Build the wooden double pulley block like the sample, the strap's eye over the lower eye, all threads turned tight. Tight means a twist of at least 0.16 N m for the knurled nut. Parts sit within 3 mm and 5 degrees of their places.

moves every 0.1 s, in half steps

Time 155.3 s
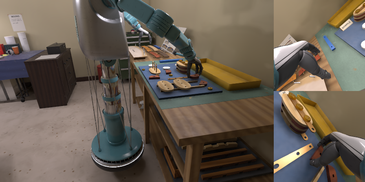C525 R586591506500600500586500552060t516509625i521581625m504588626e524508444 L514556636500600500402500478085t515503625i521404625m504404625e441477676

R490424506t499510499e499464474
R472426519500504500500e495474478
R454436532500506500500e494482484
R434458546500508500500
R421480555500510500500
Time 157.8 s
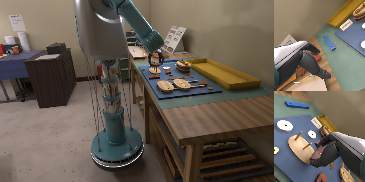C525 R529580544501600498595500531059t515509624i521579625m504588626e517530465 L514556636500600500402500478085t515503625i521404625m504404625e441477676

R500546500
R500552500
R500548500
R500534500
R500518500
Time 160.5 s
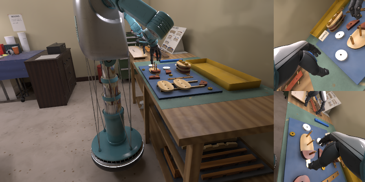C525 R528573538501600499546501589080t515499624i521594625m505594626e525509446 L522572601500600500400499506064t515492625i521414626m504414625e471490662

R499492477501414502500 L519550418499518498500e553542445
R499496480501420502500 L514550436499514498500
R500498482501426502500e534436513 L507544462499510498500
R501500483501432502500 L503538482
R503500482498432501500 L502528493500502500500
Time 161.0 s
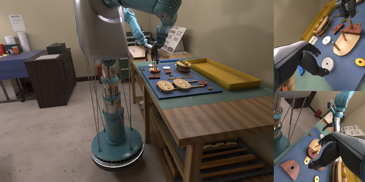C525 R528572533501600500476500597080t515499624i521594625m505594626e532492446 L526584586500600500402500517064t515493625i521414626m504414625e479499651

R499502480498428501500
R497502479501422502500 L500502500
R496506477501416502500
R495510473498410501500
R494516468498408501500
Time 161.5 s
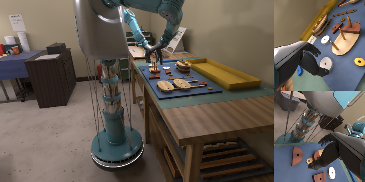C525 R527573527500600500417500556080t515499624i521594625m505594626e537492454 L526586586500600500402500518064t515493625i521414626m504414625e480501650

R494522463500408500500e523510551
R495536454500414500500e518510545
R494548450499428498500e510516533
R494550456499454498500
R495542467499478498500
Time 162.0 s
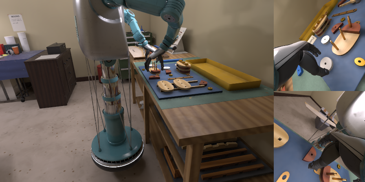C525 R525583515500600500400500491080t515499624i521594625m505594626e541496463 L526586586500600500402500518064t515493625i521414626m504414625e480501650

R497522481
R498508494
R500500500500500500500
hold
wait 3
R501500502
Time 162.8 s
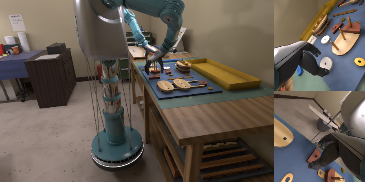C525 R525586513500600500401500488080t515499624i521594625m505594626e540497463 L526586586500600500402500518064t515493625i521414626m504414625e480501650

R500500503
hold
hold
L500502500
L500518500
L500534500
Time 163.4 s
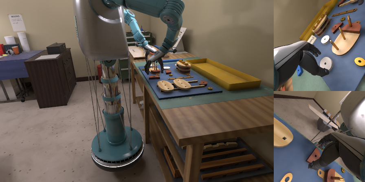C525 R525586513500600500401500488080t515499624i521594625m505594626e540497463 L526587586500600500402500518064t515493625i521414626m504414625e479502650

L500540500
L500536500
L500522500
L500508500
hold
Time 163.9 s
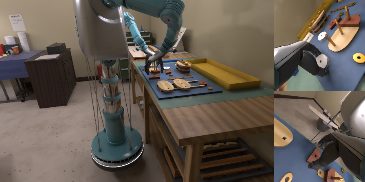C525 R525586513500600500401500488080t515499624i521594625m505594626e540497463 L526594586500600500402500518064t515493625i521414626m504414625e478507648

hold
Lt500498500i500502500m500503500
Lt500493500i500507500m500508500
Lt500489500i500511500m500512500
Lt500489500i500511500m500511500
Lt500501500i500501500m500501500
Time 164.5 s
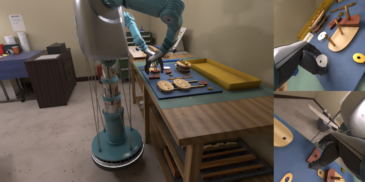C525 R525586513500600500401500488080t515499624i521594625m505594626e540497463 L526594586500600500402500518051t515488625i521422626m504422626e478507648

Lt500495499i500502499m500500499
Lt501487499i500505499m500502499
Lt501483498i500509499m500505499
L500496500
L500476500t501484497i500512498m500508498e507478505
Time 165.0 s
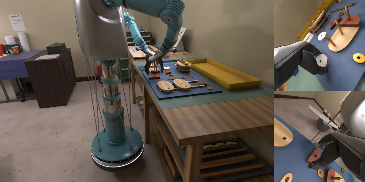C525 R525586513500600500401500488080t515499624i521594625m505594626e540497463 L526594586500600500402500518050t516486625i521422626m504421626e478507648

L500454500e509464511
L500436497i499512498e510456515
L501426489t500483498i499511499e512454514
L502426469498498501500e520462496
L504434446498496501500e533474474
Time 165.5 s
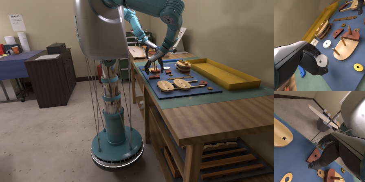C525 R525586513500600500401500488080t515499624i521594625m505594626e540497463 L526576582500600499401500516049t515487624i521423626m504423625e482496650

L507456423500494500500e544498447
L507478407500494500500e548514427
L507494404500494500500e545522417
L506502411500492500500e536524416
L504508428
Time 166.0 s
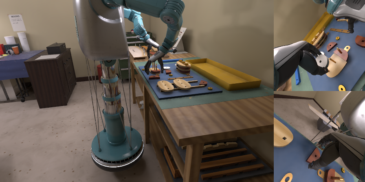C525 R525586513500600500401500488080t515499624i521594625m505594626e540497463 L528572558500600500401500510049t515487624i521423626m504423625e493499632

L504510449500496500500
R500500500 L502508475
hold
hold
hold
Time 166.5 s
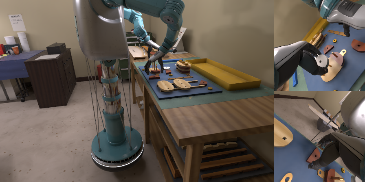C525 R525586513500600500401500488080t515499624i521594625m505594626e540497463 L528573553500600500400500509049t515487624i521423626m504423625e495502625

hold
R499518498 L502508499t502482498m501506499
R497534500 L502518499
R496540501 L500522497
R498536501500502500500 L499524498
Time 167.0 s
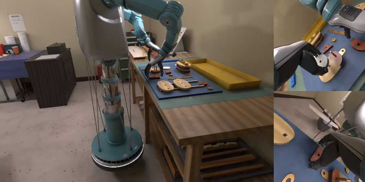C525 R525592513500600500401500488080t515499624i521594625m505594626e540501465 L528577553500600500400500509049t515487625i521423626m504422625e494504624

R500522500 L500528500
L500534500
L500544500e492522491
L500552500e485534492
L500548500e476544494
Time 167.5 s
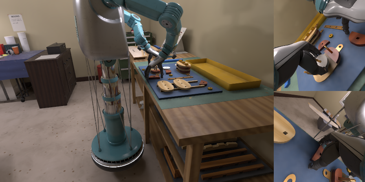C525 R525594513500600500401500489080t515499624i521594625m505594626e539502466 L528588553499600500400499509049t515487625i521423626m504422625e492510622

L500536500
L500520500
hold
hold
hold
Rt500506500i500494500m500495500 Lt501491499i500505499m500503499
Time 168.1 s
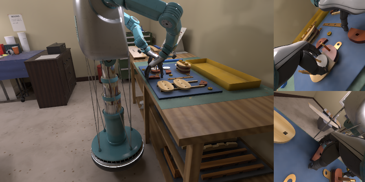C525 R525594513500600500401500489080t515499624i521594625m505594626e539502466 L529592553500600500400500509049t515487625i521423626m504422625e489514622

Rt500511500i500489500m500490500 Lt499500500i500501500m500501500
Rt500512500i500488500m500489500 Lt500501500i500499500m500499500
Rt500511500i500488500m500488500 Lt500501500i500498500m500498500
Rt500502500i500501500m500500499 Lt500501500i500498500m500497500
Rt500506500i500501500m500499499 Lt500502500i500497500m500497500
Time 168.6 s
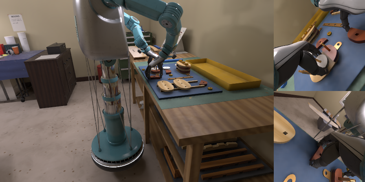C525 R525594513500600500401500489063t516506624i522582626m504588626e539502466 L529592553500600500400500509055t515489625i521420626m504419625e489514622

Rt500510500i499500500m500497499 Lt500506500i500493500m500494500
Ri499497500 Lt500504500
Rt500510499i500494499m500492499 Lt500502500
Rm500491499
Rt499510500m501490499 L498488501
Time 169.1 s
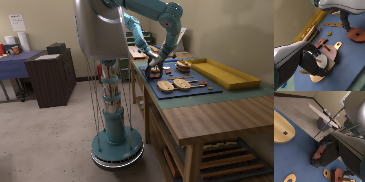C525 R525594513500600500401500489058t516509624i521577625m504589625e539502466 L528592553500600500400500509064t515493625i521414626m504414625e489514622

Ri500499500 L500464500
R500486500t499511500 L500438500
R500462500 L501420502e517458520
R501438504 L500412513e518448530
R501422510500498500500e510456487 L500412531500502500500e509444545
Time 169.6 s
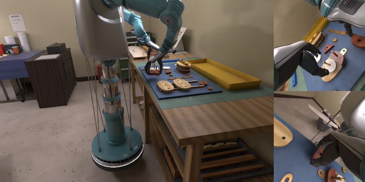C525 R525585514500600500401500489058t516509625i522577625m504589625e540498463 L528573555500600499400500509064t515493625i521414626m504414625e492506627

R502420527500496500500e514458504 L501428560e493446566
R504428554498494501500 L503454590500504500500e473452586
R505450583498492501500 L504478610500506500500e456460596
R506476603500490500500 L505494620501506502500e443462596
R507492613500490500500 L505500622501504502500e435462590
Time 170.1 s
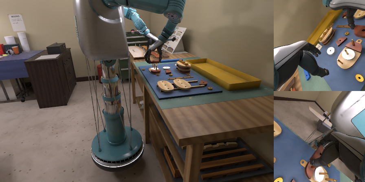C525 R526571533500600500402500482058t515509625i522577625m504589625e545493475 L529564581500600500401500514064t515493625i521414626m504414625e484494649

R505498614500490500500 L503500621500504500500e429466580
R504502610500488500500 L504502615500504500500e429468568
R505504604502488499500 L503504608500506500500e435470556
R506508590502492499500t498511499 L503506592
R506510569502494499500 L503510568500502500500
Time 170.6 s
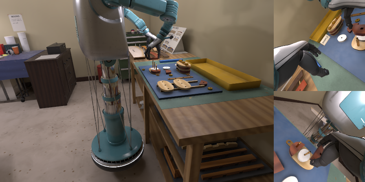C525 R527572560500600499404500473058t515510625i522577625m504589625e544497504 L530565609500600499402500517064t515493625i521414626m504414625e466486666

R502510543 L503510540
R502506517 L500506516
L500500503
hold
hold
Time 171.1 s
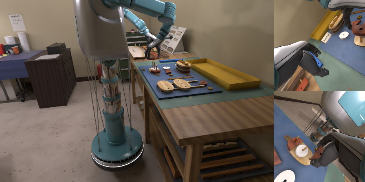C525 R527573563500600500404500472058t514510624i522577625m504589625e541498510 L530566613500600500402500518064t515493625i521414626m504414625e463485667

R501506502500498500500
R504512502
R503518500
R503520500
R500520500
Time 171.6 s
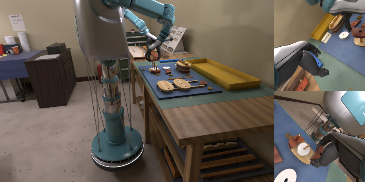C525 R528577564500600500404500471058t514510624i522577625m504589625e540500512 L530566613500600500402500518064t515493625i521414626m504414625e463485667

R500522500
R500530500
R500540500t500510499i499500500m501492499
R500546500e485520516
R500546500t501510499m501490499e483520517
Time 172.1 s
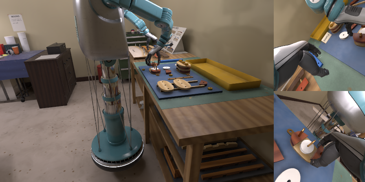C525 R528587564500600500404500471058t514510624i521578625m504589625e537505514 L530566613500600500402500518064t515493625i521414626m504414625e463485667

R498538501e485518513
R500528500
R500514500
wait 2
Rt500505500m500495500
Rt500501500m500500501
Rt500499500i500501500m500501500
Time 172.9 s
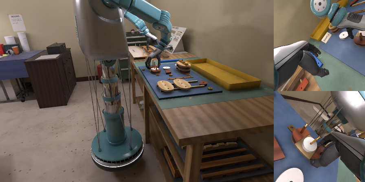C525 R528592564500600500404500471060t515509624i521578625m504590626e535508517 L530566613500600500402500518064t515493625i521414626m504414625e463485667

Rt500498500i500502500m500502500
Rt500498500i500503500m500502499
Rt500497500i500504500m500502500
Rt500492500i500513500m500508500
Rt500489500i500517500m500511500
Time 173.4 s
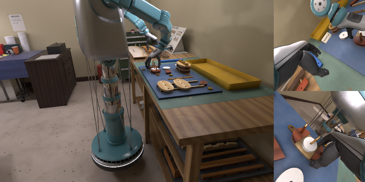C525 R528592564500600500404500471074t515503624i521587625m504597626e535508517 L530566613500600500402500518064t515493625i521414626m504414625e463485667

Ri500513500m500507499
Rm500501499
Rt500499500m500497500
Rm500496500
R500486500
R500458500
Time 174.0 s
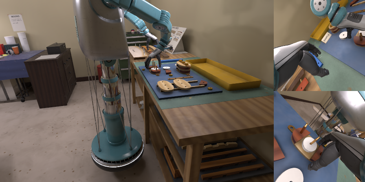C525 R528591564500600500404500471086t515496624i521597625m504598625e535508516 L530566613500600500402500518064t515493625i521414626m504414625e463485667

R505432490500512500500
R511416472500532500500e544450423
R518422453501556502500e544450389
R525448434501580502500e531464358
R529474423500594503500e511478343
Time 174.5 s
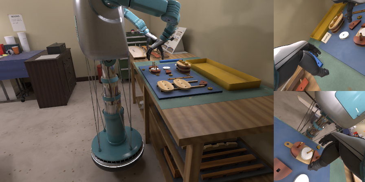C525 R532573555501600500400501509086t515496624i521597625m504597625e545497493 L530566613500600499402500518064t515493625i521414626m504414625e463485667

R529490420500598503500e491482345 L500500500
R529498420498598501500
R529502420500598500500
R530500422500596500500
R530500422500596500500e446468388
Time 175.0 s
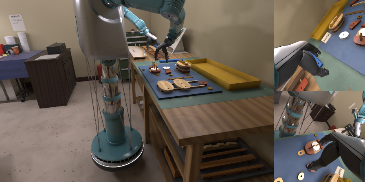C525 R539571536501600500439501579086t515496624i521597625m504597625e538491454 L530566613500600499402500518064t515493625i521414626m504414625e463485667

R529500423500594500500
R525500428501590502500
R524500432501586502500e436492428
R525500434501586502500e428510435
R527500433500586500500e428514443
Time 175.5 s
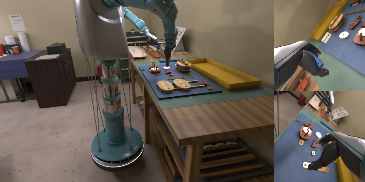C525 R547571515500600500525500597086t515496624i521597625m504597625e521487432 L530566613500600499402500518064t515493625i521414626m504414625e463485667

R527502427500586500500e437508457
R530504424500588500500e451498468
R533512419499590498500
R537520411499592498500
R535530412500580500500
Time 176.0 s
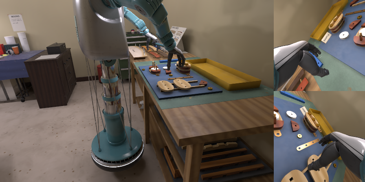C525 R555574493500600500588500548086t515496624i521597625m504597625e510487424 L530566613500600499402500518064t515493625i521414626m504414625e463485667

R532540417500562500500
R525544431500540500500
R518542450499520498500
R509528471499508498500
R504512489
